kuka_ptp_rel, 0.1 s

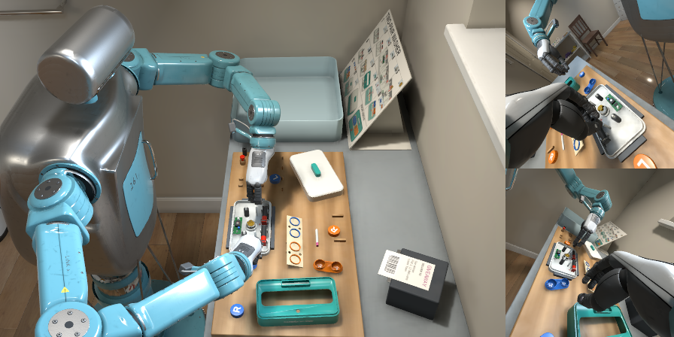R joints 110 74 -117 121 120 -32 -40, 420 -203 130, 0 25 -97, 42 88 23, 19, tips 15 30 124, 24 64 125, 6 64 126. L joints 76 35 -74 107 89 -64 -29, 429 40 100, 0 0 -100, 7 100 0, 3, tips 15 -36 124, 24 -55 126, 6 -53 125. Torso joints 267. Base. Camera 513 -891 1067, -7 73 -68, 100 5 -5

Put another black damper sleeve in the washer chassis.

R: GRIP(19.2)
L: PTP_REL {A1 -0.07, A2 -0.03, A3 -0.11, A4 0.20, A5 -0.36, A6 0.16, A7 0.05}
L: GRIP(0.0)
L: SET_thumb({thumb_x -0.4, thumb_y 2.2, thumb_z 0.9})
L: SET_middle({middle_x 0.1, middle_y -1.4, middle_z 0.6})
